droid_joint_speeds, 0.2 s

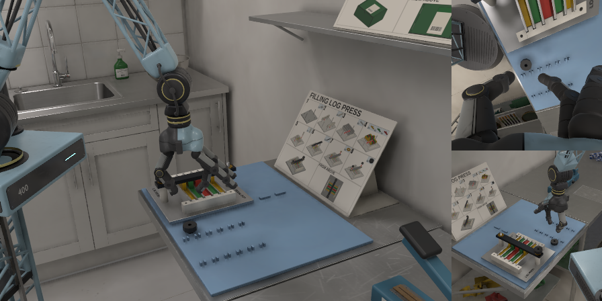R joints -29 21 -9 132 8 25 -1, 501 165 943, 2 1 -100, 97 24 3, 47, tips 0 -36 175, 30 123 159, 0 34 178, -30 124 157. Torso joints 523. Camera 896 -881 1489, -24 90 -37, 97 24 -4

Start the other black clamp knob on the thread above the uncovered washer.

[0.45, 0.26, 0.41, 0.03, -0.20, -0.32, -1.09, 0.69, 0.000, 0.000, 0.000, 0.000, 0.000, 0.000, 0.000, 0.000, 0.000, 0.000, 0.000, 0.000, 0.000]
